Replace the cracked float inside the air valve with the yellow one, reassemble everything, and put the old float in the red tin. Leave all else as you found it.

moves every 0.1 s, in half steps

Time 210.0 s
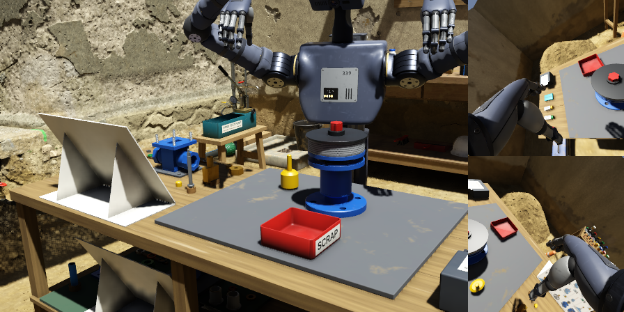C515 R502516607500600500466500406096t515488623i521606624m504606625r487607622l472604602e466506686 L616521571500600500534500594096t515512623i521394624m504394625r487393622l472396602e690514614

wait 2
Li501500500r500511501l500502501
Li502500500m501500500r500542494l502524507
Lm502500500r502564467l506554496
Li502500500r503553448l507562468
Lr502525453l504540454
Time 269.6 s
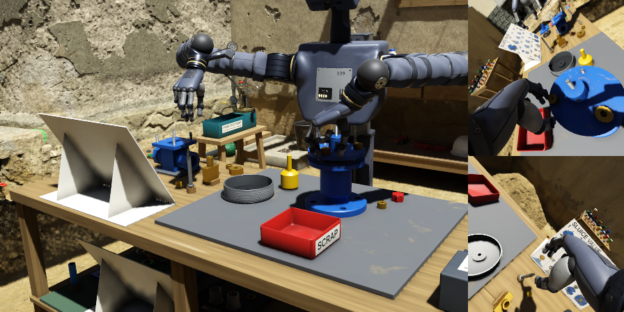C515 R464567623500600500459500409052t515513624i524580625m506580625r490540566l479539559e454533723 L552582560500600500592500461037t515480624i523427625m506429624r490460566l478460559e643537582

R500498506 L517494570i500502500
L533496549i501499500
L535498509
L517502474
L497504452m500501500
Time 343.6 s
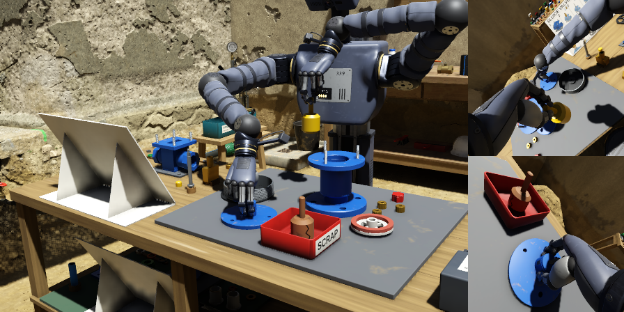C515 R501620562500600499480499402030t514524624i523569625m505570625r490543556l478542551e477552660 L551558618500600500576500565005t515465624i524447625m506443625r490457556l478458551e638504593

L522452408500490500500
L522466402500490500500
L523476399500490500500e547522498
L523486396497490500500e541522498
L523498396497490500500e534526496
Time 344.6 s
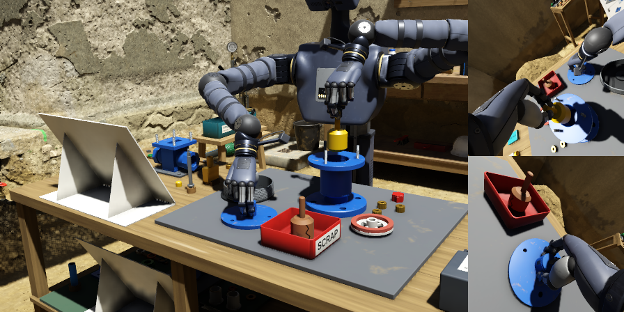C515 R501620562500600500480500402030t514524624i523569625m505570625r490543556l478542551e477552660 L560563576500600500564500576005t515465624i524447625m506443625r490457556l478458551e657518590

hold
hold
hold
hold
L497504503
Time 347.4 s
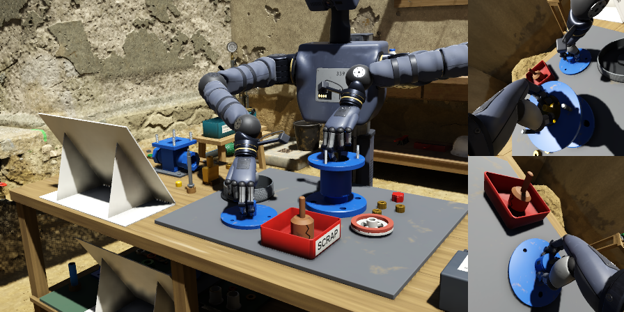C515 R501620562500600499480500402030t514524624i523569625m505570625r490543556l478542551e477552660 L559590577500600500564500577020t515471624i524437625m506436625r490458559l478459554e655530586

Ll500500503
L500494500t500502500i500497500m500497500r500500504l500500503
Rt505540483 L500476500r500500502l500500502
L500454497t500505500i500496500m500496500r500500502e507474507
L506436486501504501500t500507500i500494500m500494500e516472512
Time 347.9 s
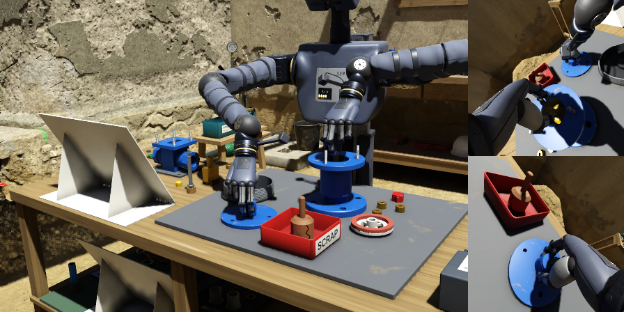C515 R501620562500600499480500402030t514524624i523569625m505570625r490543556l478542551e477552660 L559584576500600500565500576027t515474624i524433625m506432625r490459565l478460558e656527587

L513432470500510500500r500500502l501500501e526478514
L522454440500514500500r500501501
L530480417500516500500
L535504407500518500500l500501501
L533520408500518500500
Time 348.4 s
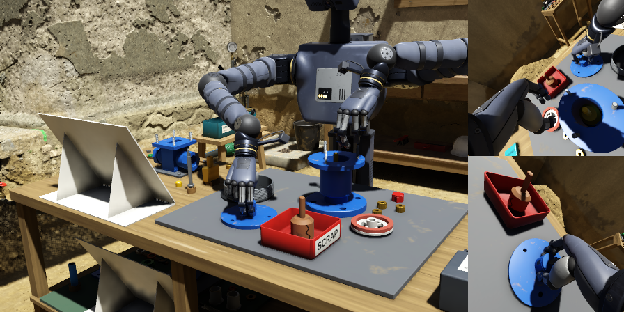C515 R501620562500600500480500402030t514524624i523569625m505570625r490543556l478542551e477552660 L567576557500600500575500566036t514479624i524428625m506428625r490460566l479461559e664528589

L532536415500518500500
L528548421499520501500
L525564432499520501500e500532494
L520580447500518500500e497534494
L513590464499518499500e493540493
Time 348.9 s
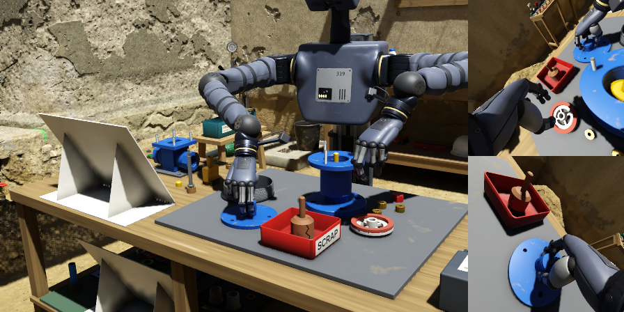C515 R501620562500600499480500402030t514524624i523569625m505570625r490543556l478542551e477552660 L573594538500600501585500552036t514479624i524428625m506428625r490460566l478461559e665537588

L508590476497518500500e491538492
L505574488499514501500e492536494
L502554496500512500500e495528497
L500528500
hold
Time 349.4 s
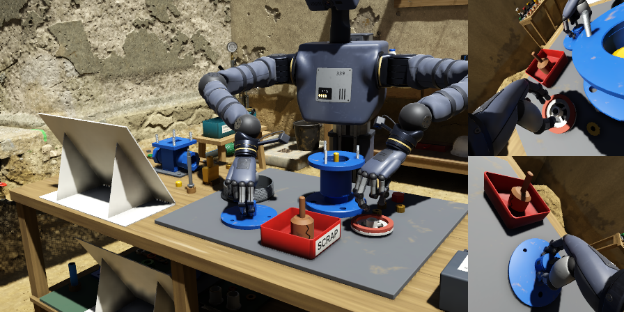C515 R501620562500600499480500402030t514524624i523569625m505570625r490543556l478542551e477552660 L574609536500600500591500542036t514479624i524428625m506428625r490460566l478461559e663545586

hold
hold
hold
L500520500
L500542500
L500550500
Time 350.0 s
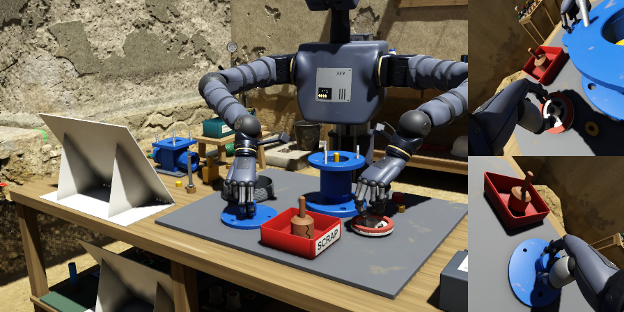C515 R501620562500600500480500402030t514524624i523569625m505570625r490543556l478542551e477552660 L574614536500600501590500543036t514479624i524428625m506428625r490460566l478461559e662547586

L499544499
L499526499
L500508500
hold
Lt501496500i500503500m500504500
Lt501488500i500511500m500512500
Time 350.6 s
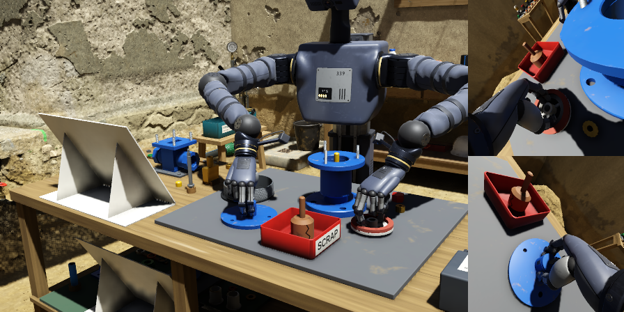C515 R501620562500600499480500402030t514524624i523569625m505570625r490543556l478542551e477552660 L574619536500600500590500543033t515477624i524430625m506430625r490460566l478461559e661550586

hold
Lt500498500i500502500m500501500
Lt500495498i499500499m500502498r500500499l501500499
Lt501487495i499504498m500505496r500500497l501500497
Lt502480493i499509497m500510496
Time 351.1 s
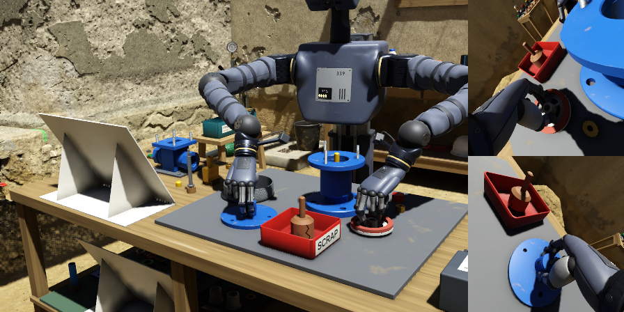C515 R501620562500600500480500402030t514524624i523569625m505570625r490543556l478542551e477552660 L574619536500600500590500543019t516469623i523436625m506435624r490460564l479461558e661550586

Lt501483495r500500497
Lt501487496i499507498m500508497r500500497l501500497
Lt500490498i499505499m500507498
Lr500500497
Lr500500497l500500498
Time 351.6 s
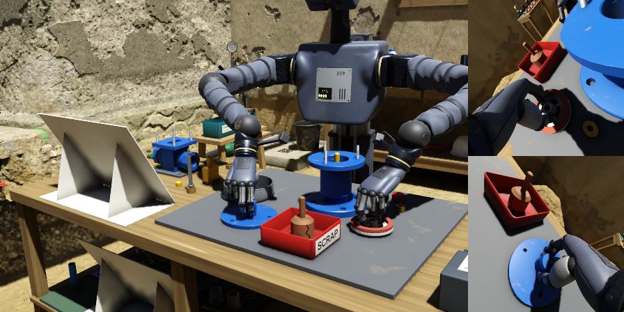C515 R501620562500600500480500402030t514524624i523569625m505570625r490543556l478542551e477552660 L574619536500600500590500543018t515470624i524437625m507436625r490461560l479461554e661550586

L500490500t501488497
L500474500
L499446501500496500500r500499498l500499499e510472502
L499420501500492500500e510456505
L500402503500488500500t501486495i499506498m499508497l500499499
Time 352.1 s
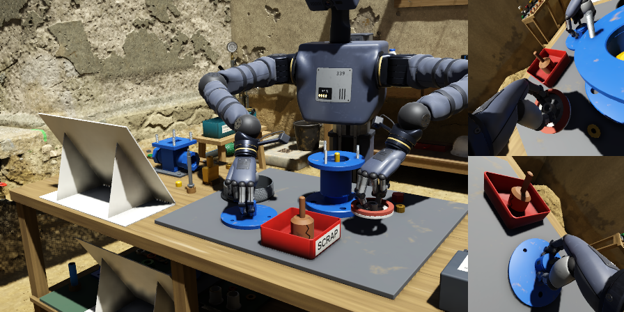C515 R501620562500600499480499402030t514524624i523569625m505570625r490543556l478542551e477552660 L574606536500600500589500546018t515469624i524437625m507436625r490460557l479460552e662545586

L501396504500486500500t501484495i499507498r499499499l500499499
L495396510500486500500t502482494i499508498m499510496
L493400519500486500500r500498499l500499499
L487404536500484500500t502481494i499509497m500511496l500499499e505454509
L483414550501482499500r500498499e500452508
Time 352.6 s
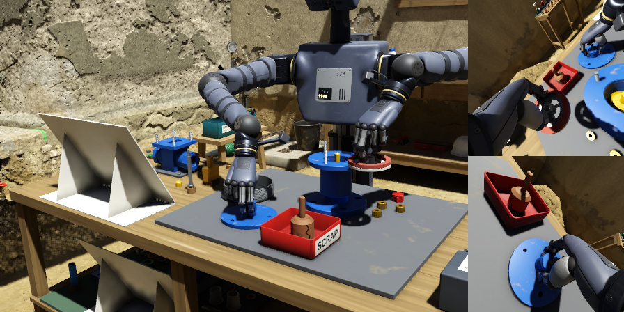C515 R501620562500600500480500402030t514524624i523569625m505570625r490543556l478542551e477552660 L572578541499600500581501559017t515469624i524437625m506436625r490458556l478458551e665533588

L478430568501484499500e500460508
L473448581500484500500e497464508
L468466590500484500500
L466484594500484500500
L466502594500484500500
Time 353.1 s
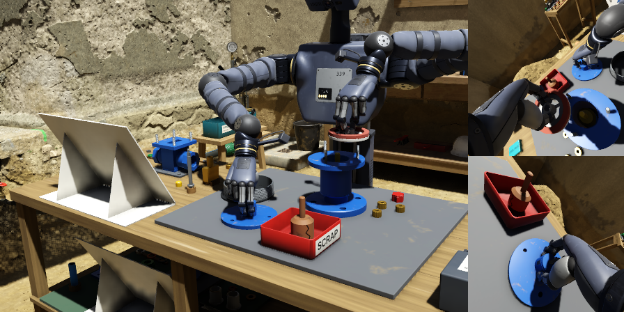C515 R501620562500600500480500402030t514524624i523569625m505570625r490543556l478542551e477553660 L564568565500600499571501571017t515469624i524438625m507436625r490457556l478458551e663524590

L468518587503486500500
L478530563503488500500
L490536533500490500500
L497526511500494500500e489498497
L500510503
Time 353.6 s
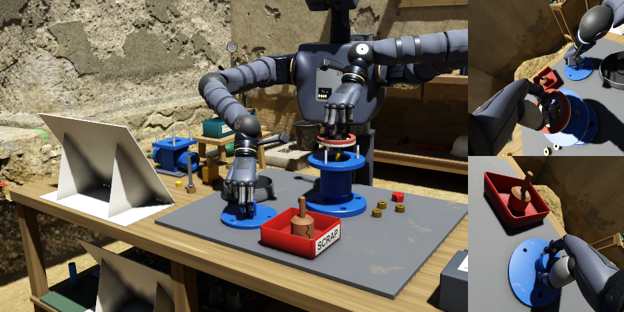C515 R501620562500600500480500402031t514524624i523569625m505569625r490543556l478542551e477552660 L560575576500600500564500577017t515469624i524438625m507436625r490457556l478458551e657522589

hold
hold
hold
L499502499499500499500
L499506499
L499516501500500497500
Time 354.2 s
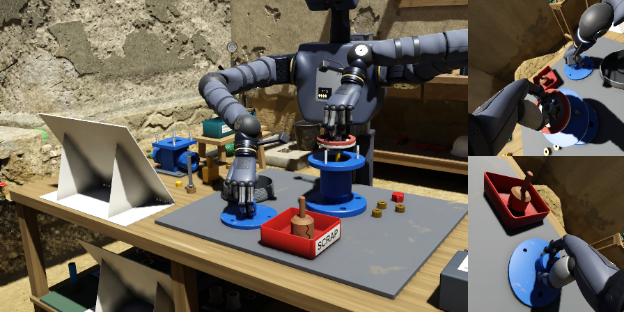C515 R501620562500600500480500402030t514524624i523569625m505570625r490543556l478542551e477552660 L560576576500600499564500577017t515469624i524438625m507436625r490457556l478458551e657522588

L501524501
L501518501
hold
hold
L501504499
L504510499
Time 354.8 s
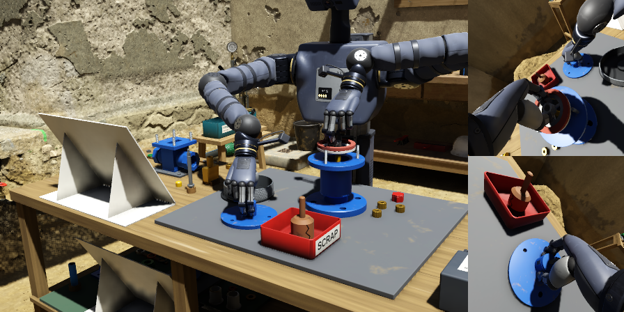C515 R501620562500600499480500402030t514524624i523569625m505570625r490543556l478542551e477552660 L560580576501600500564500577017t515469624i524438625m507436625r490457556l478458551e656524588

L503518500
L501520501
L499520501
L497516500
L496514501
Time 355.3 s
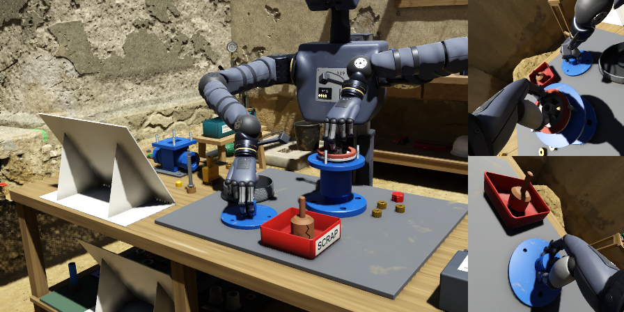C515 R501620562500600500480500402030t514524624i523569625m505570625r490543556l478542551e477552660 L560585576501600500564499577017t515469624i524438625m507436625r490457556l478458551e656526587

L499512501
hold
hold
R500490500t506540483m501479492 L500502500t502485495i498506498m499508497
R500476500 Lt501495499i499502500m500503499
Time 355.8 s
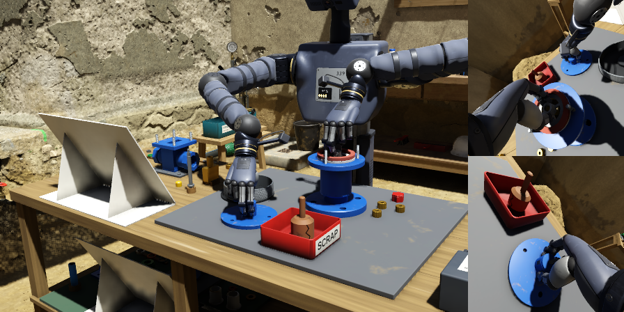C515 R501619562500600500480500402031t514524624i523569625m505570626r490543556l478542551e477552660 L560587576501600499564500577017t515469624i524438624m506436625r490457556l478458551e656527587

R503446500500498500500 Lt500501500i500499500m500499500
R504414499 Lt500502500i501498500m500497500
R511396501499496501500 Lt500502500i501496500m500496500
R515398505500494500500 L503496503t500499500i500499500m500499500
R522400507500494500500 L503478503t500504500i500495500m500496500
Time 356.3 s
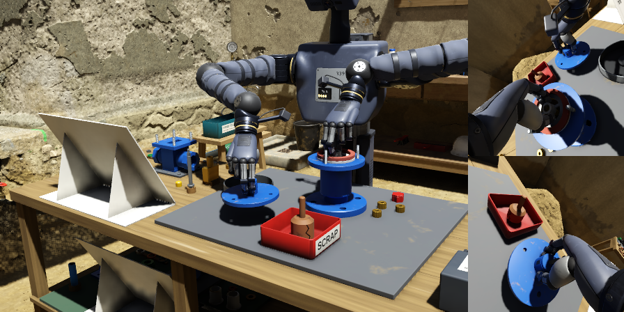C515 R502602562500600500483500402031t515523624i523569625m507570626r490543556l478542551e476543661 L560587576501600500564499577023t516472624i524435625m506433625r490457556l478458551e656527587

R528402507500494500500 L506460500m500496500r500501502l500501501e505478509
R536408511500494500500 L524450494499496501500t500505500i500495500r500502506l501502505
R543412512500494500500 L549452489499490501500i500497501m500498500r500501505l500502504
R553418514499494501500 L573474480500488500500r500501503l501501506
R562424515499494501500 L589500471500486500500r500502504
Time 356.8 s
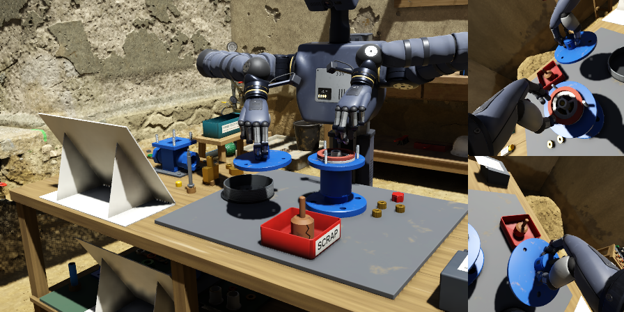C515 R512580565500600500488500401031t515523624i523569625m507570626r490543556l478542551e478532661 L569577573501600499560500580033t516477624i524429625m506429625r490459561l478460555e665524591

R568436517500494500500 L592520468500486500500l501500504
R573442518500494500500 L588534469500484500500l500500502e572532532
R577450520500494500500 L579548475500484500500r500500502
R581458522500494500500 L569560478500484500500l500500501
R584468522500494500500 L556576482500484500500r500499501
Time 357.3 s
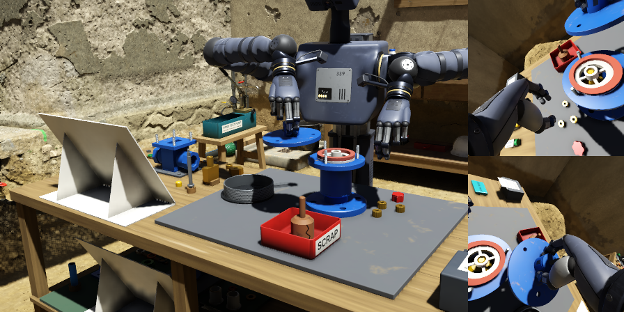C515 R532568569499600500494500400031t515523624i523569625m507570626r490543556l478542551e484524658 L591588564501600500547500588033t515477624i524429626m506429625r490461565l478461559e683534599

R584474522499494499500 L543584485500484500500r500499501
R584480522499494499500 L530590492500484500500
R584486522500494500500 L519590497500486500500e495520494
R578500521501494499500 L511574501499488501500
R567516518501496499500 L504550502499490501500
